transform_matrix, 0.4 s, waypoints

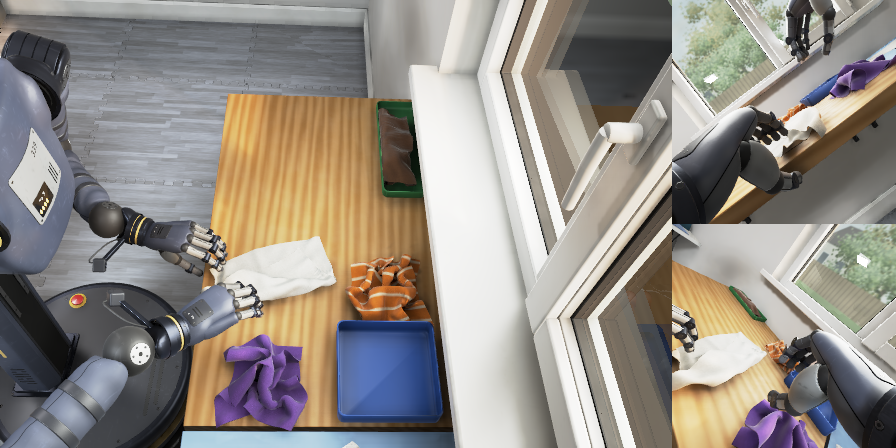R 452 -156 884, 37 32 -87, 66 56 50, 43, tips 15 18 124, 21 76 125, 4 76 125, -13 77 122, -28 78 109. L 372 0 772, 68 -18 -71, -69 18 -71, 57, tips 15 -11 125, 21 -83 125, 4 -83 125, -13 -83 122, -27 -84 109. Base. Camera 577 -668 1846, 4 59 -80, 100 0 5
right matrix: -0.651 0.661 0.374 0.452 0.759 0.564 0.325 -0.156 0.004 0.495 -0.869 0.884; gripper: 0.043; thumb: 0.015 0.018 0.124; index: 0.021 0.076 0.125; middle: 0.004 0.076 0.125; ring: -0.013 0.077 0.122; little: -0.028 0.078 0.109
left matrix: -0.249 -0.687 0.683 0.372 -0.969 0.176 -0.176 0.000 0.001 -0.706 -0.709 0.772; gripper: 0.057; thumb: 0.015 -0.011 0.125; index: 0.021 -0.083 0.125; middle: 0.004 -0.083 0.125; ring: -0.013 -0.083 0.122; little: -0.027 -0.084 0.109
base: 0.000 0.000 0.000

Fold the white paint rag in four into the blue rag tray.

right ring: -0.013 0.076 0.122
left matrix: -0.249 -0.687 0.683 0.372 -0.968 0.176 -0.177 -0.002 0.001 -0.705 -0.709 0.746; gripper: 0.064; thumb: 0.015 -0.007 0.124; index: 0.021 -0.087 0.125; middle: 0.004 -0.087 0.125; ring: -0.013 -0.088 0.121; little: -0.027 -0.089 0.109
